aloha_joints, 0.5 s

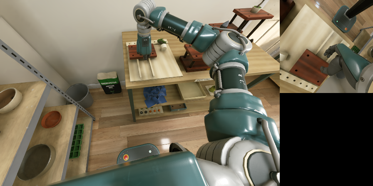R joints 89 36 -81 83 -98 96 49, 637 -155 925, 69 -5 -73, -73 2 -69, 43, tips 15 18 124, 24 76 126, 7 75 125, -10 40 66, -21 39 60. Torso joints 595. Base. Camera 121 -16 1301, 51 -11 -85, -20 -98 0
[1.552, 0.626, -1.406, 1.455, -1.712, 1.670, 0.860, 0.44, 0.015, 0.018, 0.124, 0.024, 0.076, 0.126, 0.007, 0.075, 0.125, -0.010, 0.040, 0.066, -0.021, 0.039, 0.060, 0.595, 0.000, 0.000, 0.000]

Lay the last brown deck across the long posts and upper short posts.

[1.507, 0.591, -1.418, 1.374, -1.740, 1.605, 0.839, 0.44, 0.015, 0.018, 0.124, 0.024, 0.076, 0.126, 0.007, 0.075, 0.125, -0.010, 0.040, 0.066, -0.021, 0.039, 0.060, 0.595, 0.000, 0.000, 0.000]
